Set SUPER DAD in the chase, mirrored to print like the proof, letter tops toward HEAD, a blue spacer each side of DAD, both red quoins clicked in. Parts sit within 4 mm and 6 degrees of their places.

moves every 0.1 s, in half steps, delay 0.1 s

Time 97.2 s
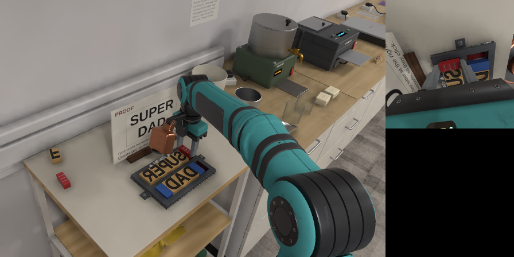C537 R517680454500600501573500432050

R502512498
R500496498
hold
hold
hold
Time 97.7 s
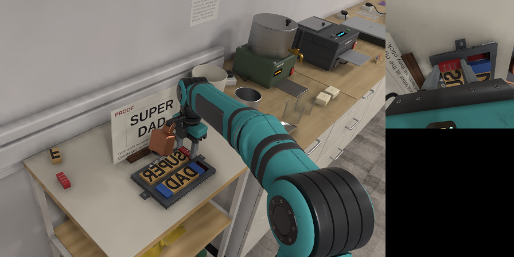C537 R517681454500600500573500432050

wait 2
R500494498
R500490496
R500486496
R500484496502500502500
R500488498507500508500
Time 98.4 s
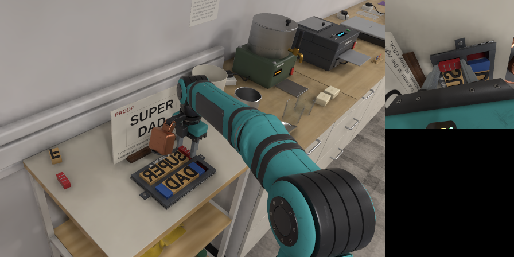C537 R516680454500600501573500432050

R500492498513500513500
R500496496515500517500
R500498496515500515500
R498500496511500511500
R500504496
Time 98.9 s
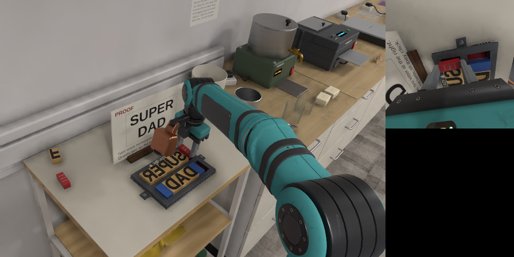C537 R516679454492599508572511432050

R502504496
R504504494498500498500
R504502494494500494500
R502502496489500489500
R498504498487500487500
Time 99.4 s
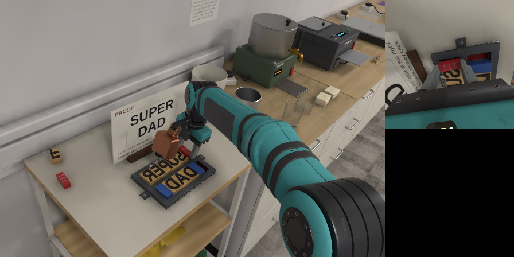C537 R517680453491599509572513432050

R498506500487500487500
R498510500489500489500
R498508500
R498504500496500494500
hold
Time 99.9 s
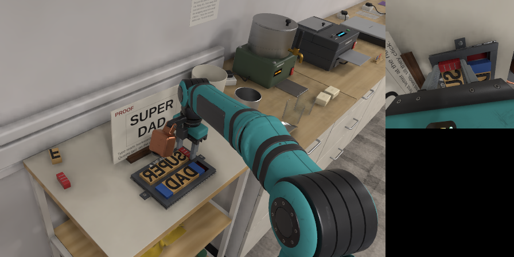C537 R516682454499600501573501431050

hold
hold
R500498496
R500502496
R500506496
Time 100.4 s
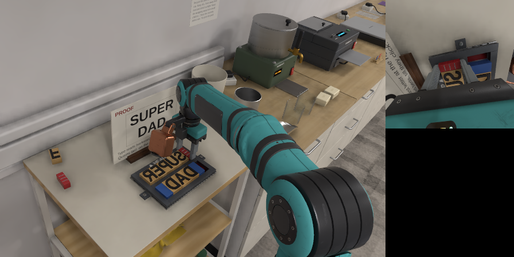C537 R517682454501600500573500431050

R498510496
R498514496
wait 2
R498508496
R498502496
R498498496
hold
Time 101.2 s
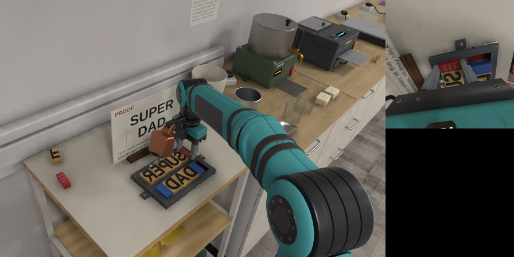C537 R517683454501600500573500431050

hold
hold
hold
hold
R498496496
hold
R498494496
hold
hold
hold
hold
R500496498500500500500
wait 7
R500498498500500500510
R500498498500500500508
hold
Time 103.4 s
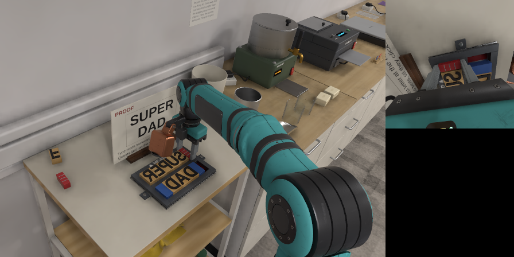C537 R517683454500600500573499431059

hold
R500494496
R500484496
R498472494502500502500
R493454488
R486440477
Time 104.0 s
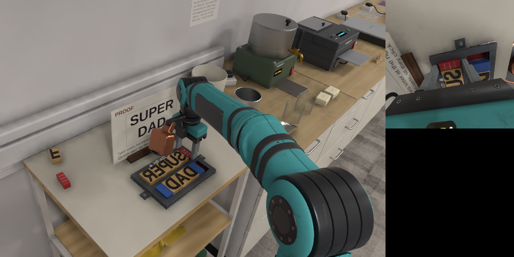C537 R516680454500600500573500431058

R470438448
R450444419500502500505
R430454393
R411464380500504500500
R399472379500504500500
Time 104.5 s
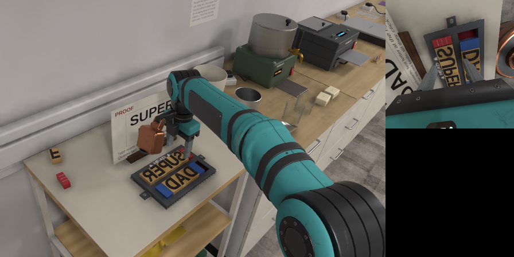C537 R508670441500600500572500431063

R386478384500504500500
R374484394498504500500
R363488407498506502500
R356494422
R347500438500506502500
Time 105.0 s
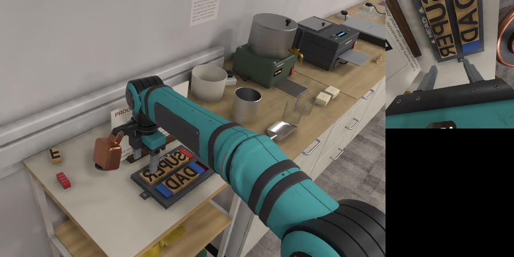C537 R484666420500600500570500428063

R341506457
R338510473500504502500
R335516491498504502500
R338520503498504502500
R347528515500504502500
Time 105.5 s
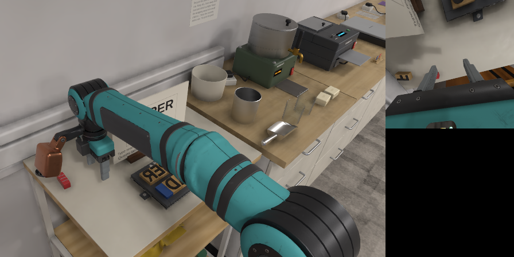C537 R452668414500600500567500426063

R365532519500504502500
R399536519
R435534515
R466524508
R486514505
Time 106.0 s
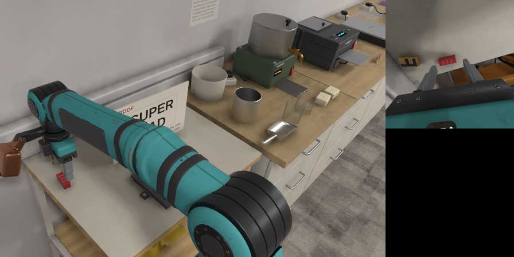C537 R429675417500600500566500425063

hold
hold
hold
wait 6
R504502502
R504510502
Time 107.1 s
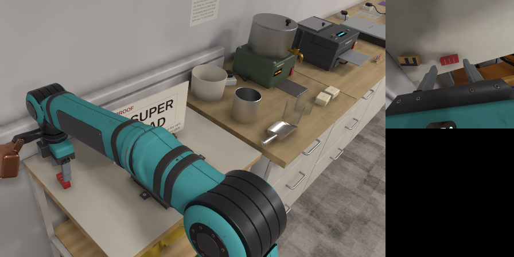C537 R428676418499600500566501425063

R504522502
R504532502
R504534502
R502532502
R502522500
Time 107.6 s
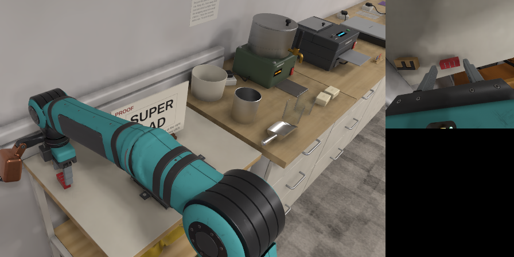C537 R429681418500600500566501425063

R502512500500500500460
R502504498500500500460
R502500498500500500460
R502498498500500500490
R502498500500500500490
R500490500500500500490
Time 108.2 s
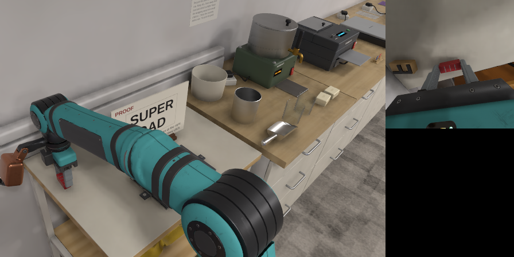C537 R429684418500600500566500425050

R502476500
R506454498
R516434493
R543430483500498500500
R574434473
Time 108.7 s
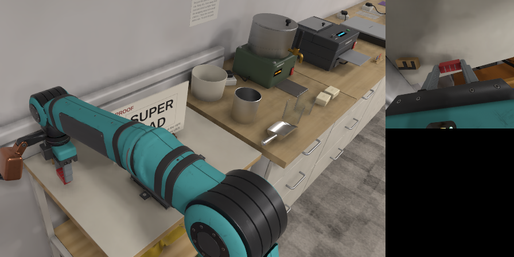C537 R430677418500600500566500425050

R610446464500498500500
R636458462500498500500
R652468467500496500500
R661476475500496498500
R665482486500496498500
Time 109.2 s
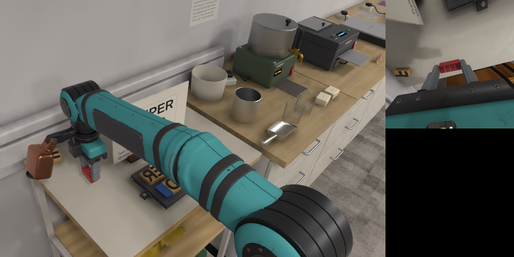C537 R453668411499600500568501426050

R666486498500496498500
R665490513500496498500
R664494527500496498500
R659500543500496498500
R656504557500496498500
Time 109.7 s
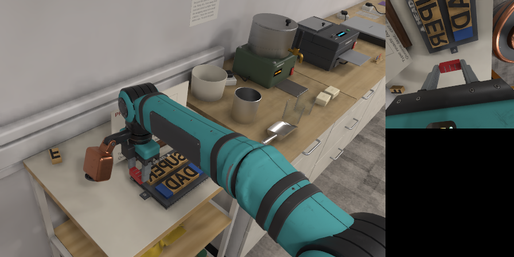C537 R486666413499600500570501428050

R649508574500496498500
R642512584500496498500
R635518597
R626522604502496498500
R611528601
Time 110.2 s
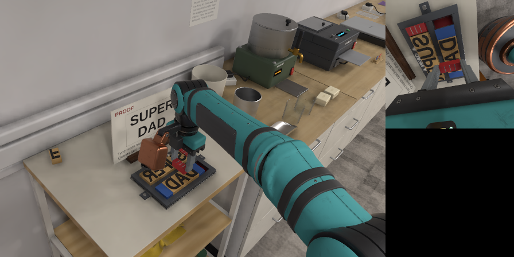C537 R515669428499600500572500430050

R593534592
R565540568502498498500
R539544543
R519536521
R509524507
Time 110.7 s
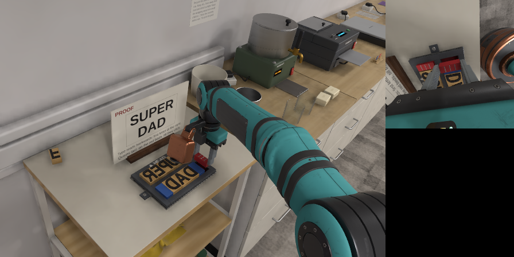C537 R530676443500600500573500432050

hold
hold
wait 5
R498496498
hold
R498496496
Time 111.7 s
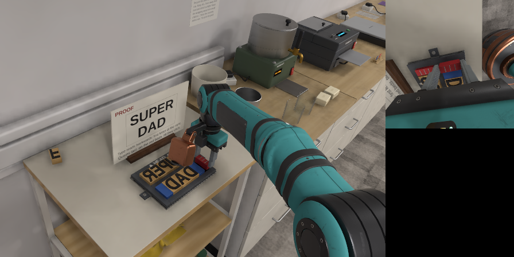C537 R531679444500600500573500432050

hold
hold
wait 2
R498498496
R495500492
R495504492
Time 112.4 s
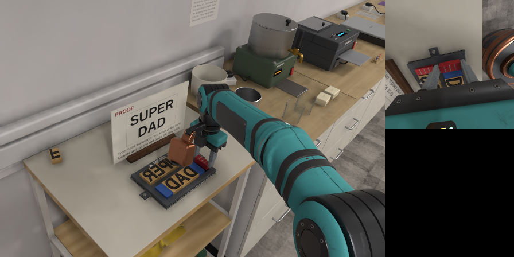C537 R530679443500600500573500432050

R496508494
R498512496
R500512498
R502512498
hold
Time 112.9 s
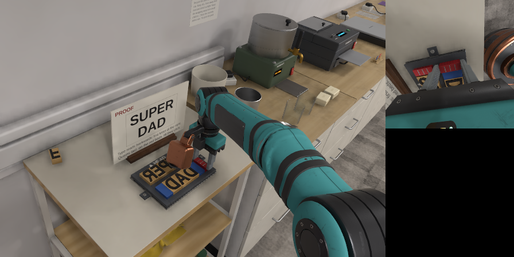C537 R530681443500600500573500432050

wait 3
R500498498
R500502498
R500508498
R500510498
R500514498
hold
R500512498
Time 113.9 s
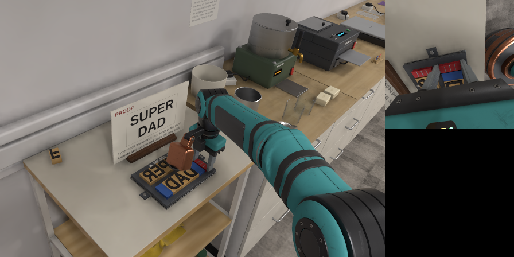C537 R530683443500600501573501432050

R500506498
R500500498
R500496498
R500494498
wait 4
R500494498500500500510
R500494498500500500508
hold
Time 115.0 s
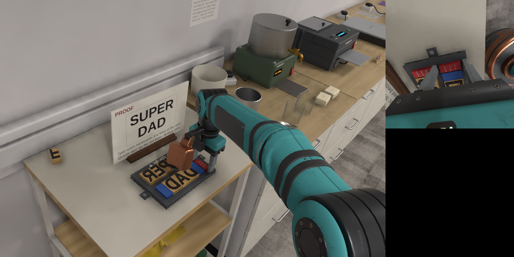C537 R530682443500600500573500432060

hold
R500494498
R500484496
R500468496
R501442490
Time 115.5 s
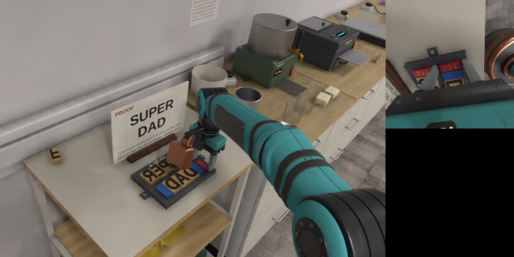C537 R530681443500600500573500432058

R505416482500500500522
R509392463
R514384449
R516384441
R516400443
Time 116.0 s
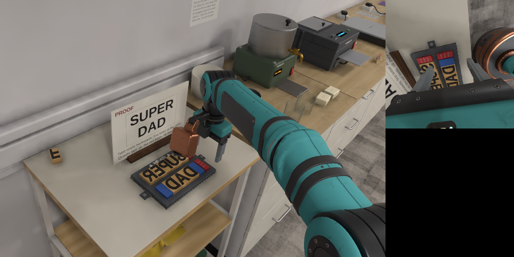C537 R531663437500600500573500432080

R511430457
R506460474
hold
R500492494
hold
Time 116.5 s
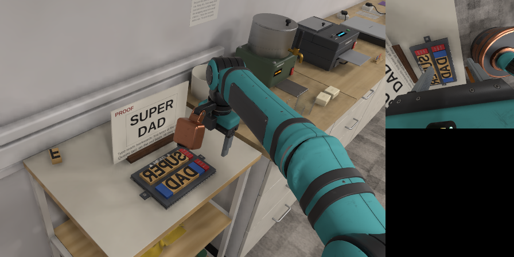C537 R533653431500600500573500432080

hold
hold
hold
hold
hold
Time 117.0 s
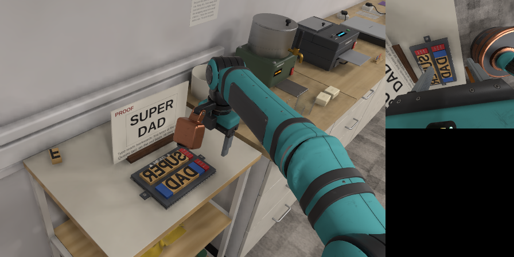C537 R533652431500600500573500432080

hold
hold
hold
hold
hold
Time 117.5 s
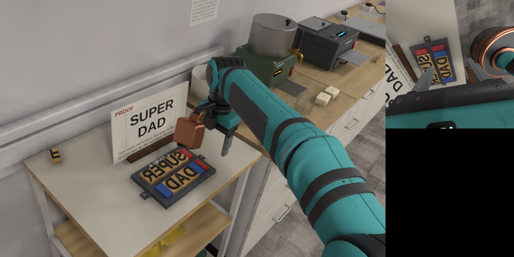C537 R533652431500600500573500432080

done
